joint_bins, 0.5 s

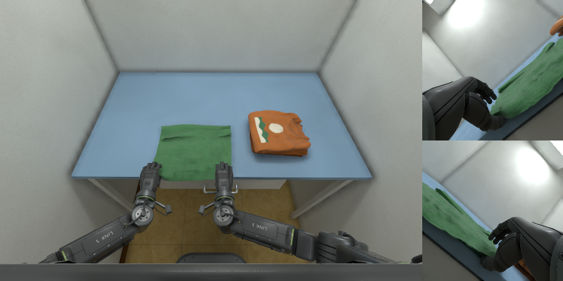R joints 14 20 -75 85 -67 -66 107, 449 -32 822, 67 0 -74, 74 0 67, 33, tips 12 16 104, 18 62 105, 3 63 105, -10 63 102, -23 63 91. L joints -2 40 -52 94 -76 -47 117, 450 207 823, 67 0 -75, -75 -1 -67, 34, tips 13 -16 105, 18 -62 105, 3 -62 105, -10 -63 102, -24 -64 92. Torso joints 839. Base. Head 0 54. Camera 125 1 1499, 58 0 -81, 0 -100 0

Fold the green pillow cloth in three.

126 127 127 126 125 127 131 56 128 131 128 128 122 128 128 122 128 128 122 128 128 122 128 126 127 127 126 124 127 132 52 128 123 128 128 134 128 128 134 128 128 134 128 129 134 128 128 128 128 128 128 128
